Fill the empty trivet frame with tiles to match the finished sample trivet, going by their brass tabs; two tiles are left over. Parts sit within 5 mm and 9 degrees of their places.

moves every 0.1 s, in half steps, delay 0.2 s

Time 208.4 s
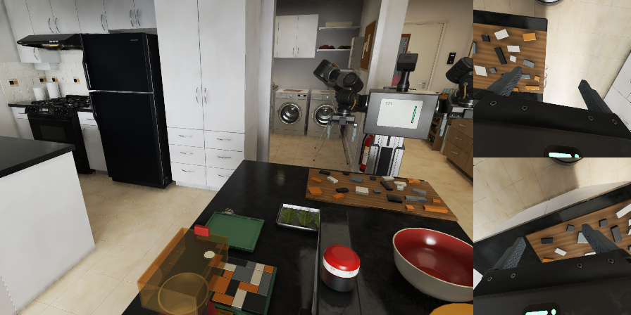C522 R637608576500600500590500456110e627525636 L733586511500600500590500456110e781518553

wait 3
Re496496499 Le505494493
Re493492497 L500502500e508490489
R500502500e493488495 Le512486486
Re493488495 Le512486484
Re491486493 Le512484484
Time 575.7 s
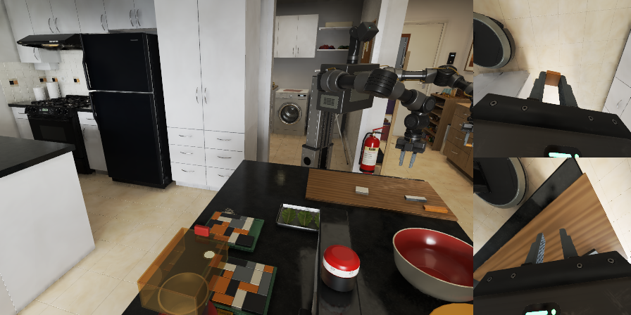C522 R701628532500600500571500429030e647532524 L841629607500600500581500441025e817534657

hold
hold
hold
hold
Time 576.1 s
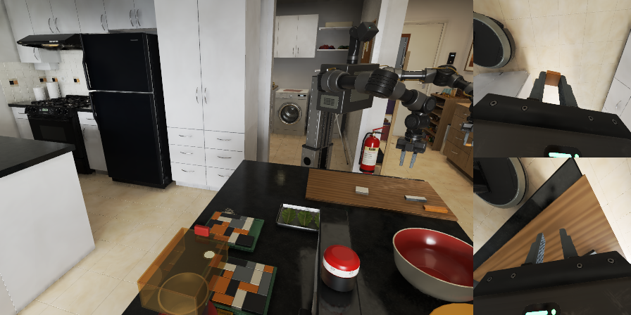C522 R701628532500600500571500430030e648532523 L841628607500600500581500442025e817534658

R497500494500514500540 L479500495
R496502486500530500540 L454500489
R492504477500546500540 L425498484
R492504473500556500540 L410496480
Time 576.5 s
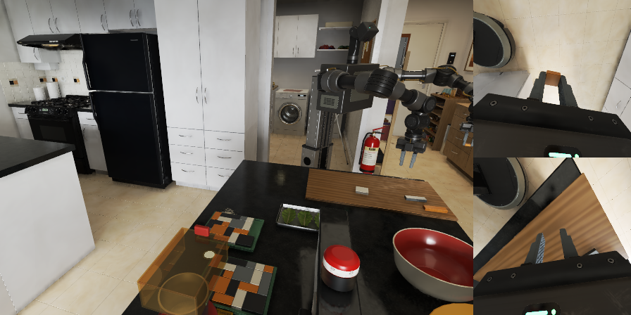C522 R701628531500600500566500425038e647532523 L839629607500600500581500442025e817533658

R489504471500562498530 L400498479
R491504469500564498500 L400500479
R491506469500564500500 L400500479e493496479
R491506471500564500500 L400500479e487496470
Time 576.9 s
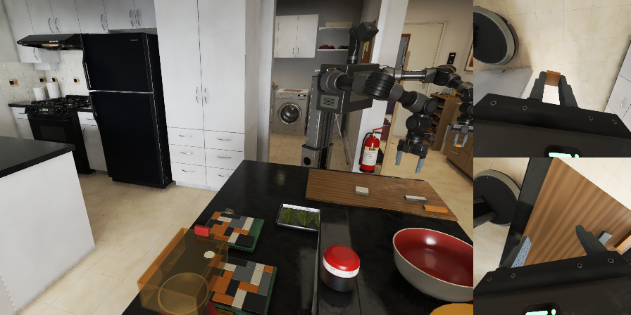C522 R699629526500600500533500405090e645534523 L821628603500600500581500442025e817533659

R491504471500564500500 L402500479
R491504471500564500500 L404500479
R491504469500564500500e496494499 L412498481
R491504471500564500500e498488498 L423500484
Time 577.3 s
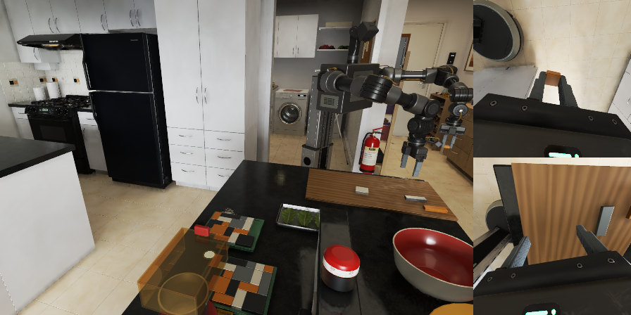C522 R697630520500600500487500401090e642537522 L801628599500600500581500442025e815533653

R491504471498562500500 L444500489
R491504471498564500500 L465500493
R491506471500564500500 L481500497
R491506469500564500500
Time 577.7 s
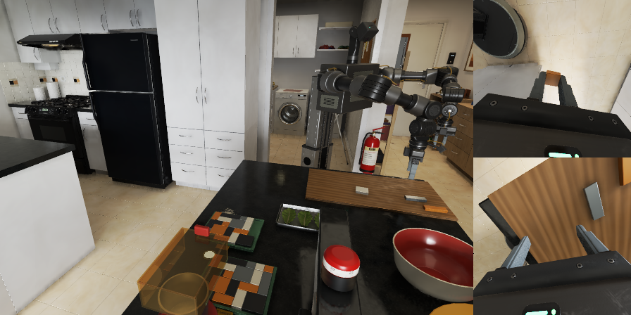C522 R696631514500600500446500416090e641537522 L787628596500600500581500442025e811534646

R491506471500562500500
R491506471500564500500e498504500
R492508473500564500500e504496499
R491508471498564500500
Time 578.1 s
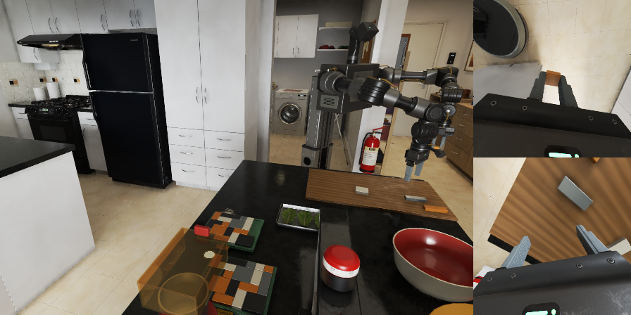C522 R694632508500600500414500448090e640540522 L785628596500600500581500441025e810534645

R492510473500562500500
R492512473500562500500
R494514477500556500500
R496514485500548500500
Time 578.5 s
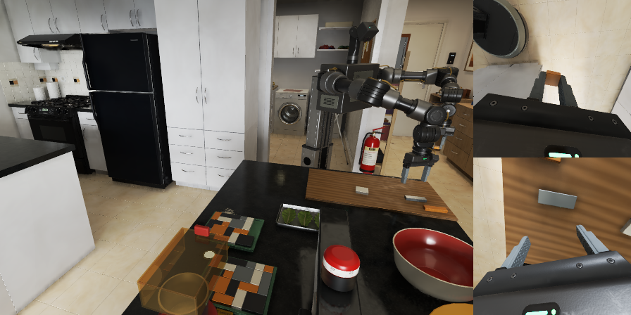C522 R692634502500600500400500491090e640541522 L785628596500600500581500442025e810534645

R497512492500534500500
R499510496498524500500
hold
R500502500500504500500
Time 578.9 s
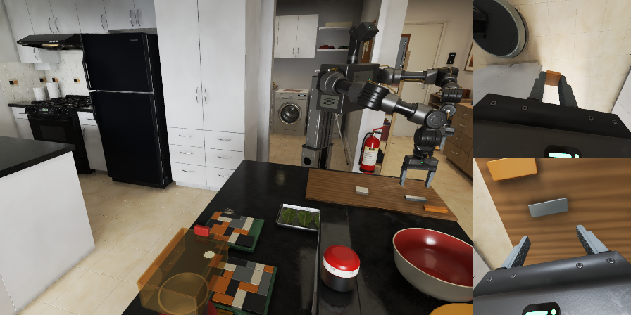C522 R691637499500600500403500523090e640545522 L785628596500600500581500442025e810534645

hold
hold
hold
R493506483
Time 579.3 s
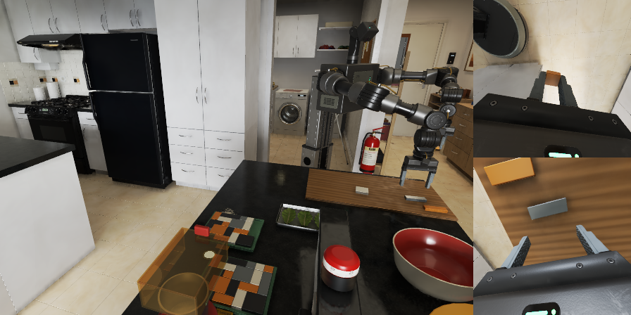C522 R691638499500600500403500525090e641545522 L785628596500600500581500442025e810534645

R488512461
R486518450500498500500
R489518453
R491520469
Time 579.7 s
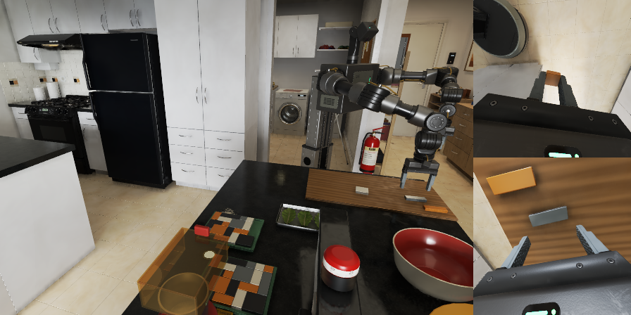C522 R690639494500600500403500525090e641546522 L785628596500600500581500441025e810534645

R496520488
R500524500
R500526500
R500522500
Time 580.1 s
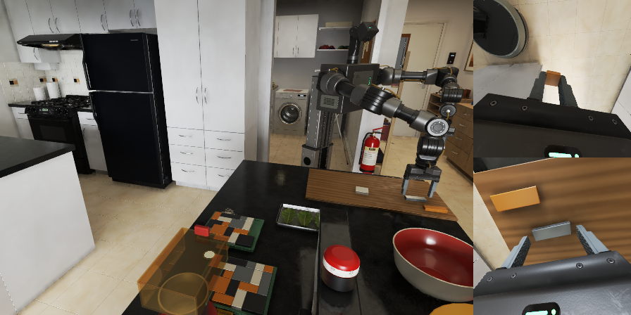C522 R688643489500600501403500524090e645549523 L785628596500600500581500441025e810534645

R500518500
R500510500
R500504500
R500500500
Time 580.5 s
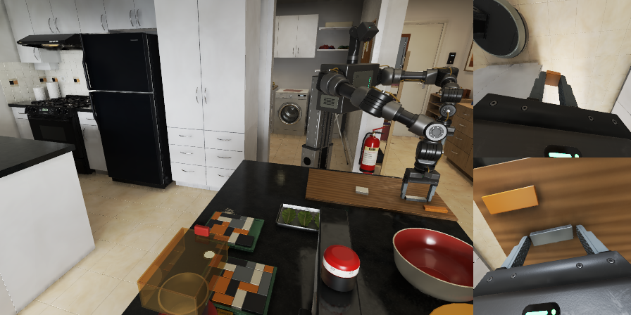C522 R689648489500600500403500524090e646552524 L785628596500600500581500441025e810534645

R500500502500500500483
hold
R500500500
hold
hold
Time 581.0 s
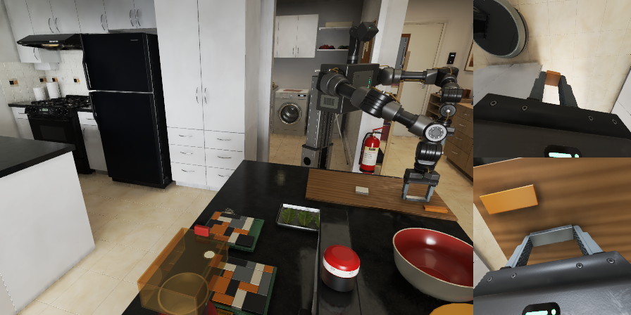C522 R689648489500600500403500524077e646552524 L785628596500600500581500442025e810534645

hold
R500488500
R500466502
R504438510
R506418525
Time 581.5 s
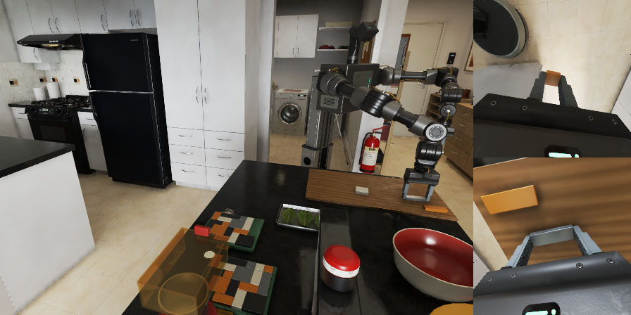C522 R689647489500600500403500524077e646552524 L785628596500600500581500442025e810534645

R511418547e470436491
R519436572e481434493
R522462590e491448497 Le500500502
R526482601
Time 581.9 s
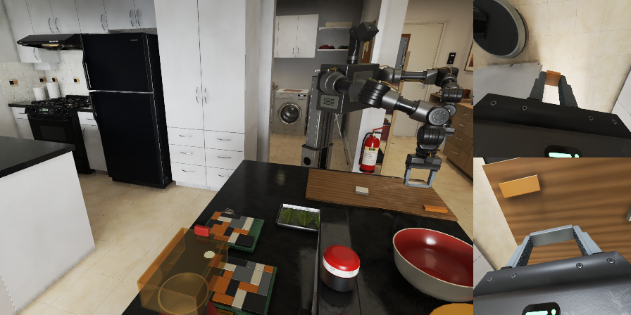C522 R691631497501600500403501524077e640539522 L785628596500600500581500441025e810534645

R526494603
R528498603e516492501
R525500595e530484507
R524500585e532486507
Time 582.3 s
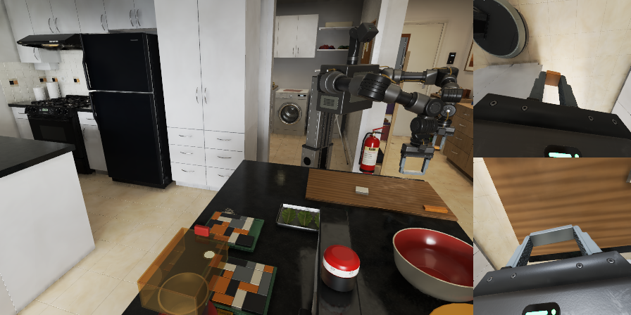C522 R696628515500600500403500524077e640536522 L785628596500600500581500442025e810534645

R517502568
R514498548
R507500529
hold
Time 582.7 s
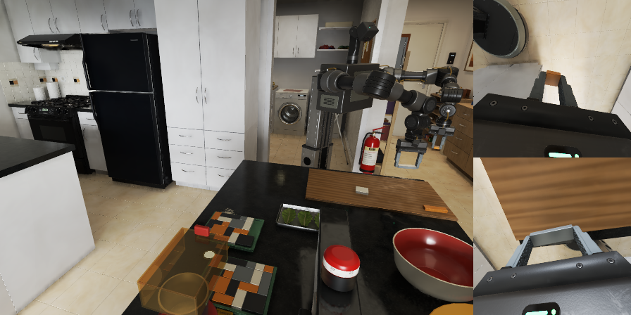C522 R700628532500600500403500524077e646534523 L785628596500600500581500441025e810534645

hold
hold
hold
hold
hold
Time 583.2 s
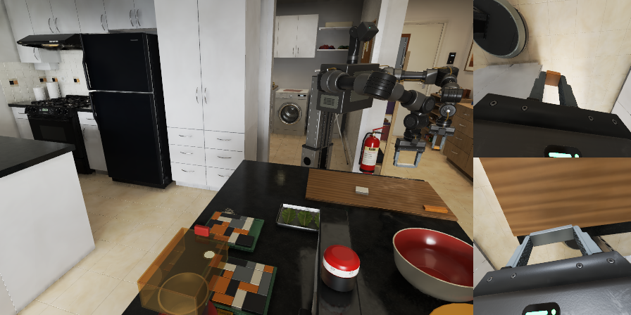C522 R701628533500600500403500524077e646534523 L785628596500600500581500442025e810534645

B498500504
B490500513
B480500527
R501496508498500500500 L499498508 B469499541
L498496512 B460498555
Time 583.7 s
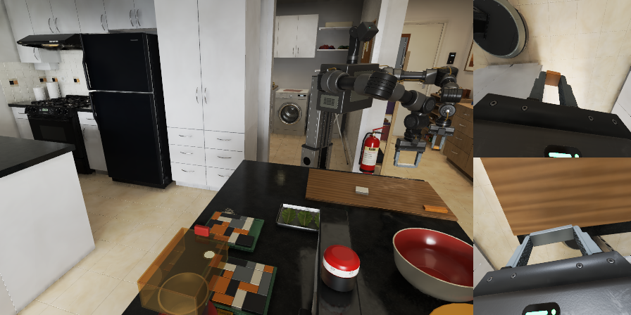C522 R702629535500600501402500522077e649534526 L786629599500600500582500443025e808534653

B452497564
L499496508 B445496571
R498498502 B442496575
B441496576
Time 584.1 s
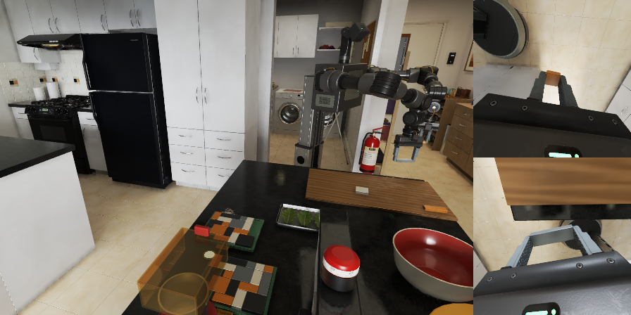C522 R711629553500600500400500508077e659534535 L784629629500600500589500455025e801534681

B441496575
B443496572
B448497567
B454497559
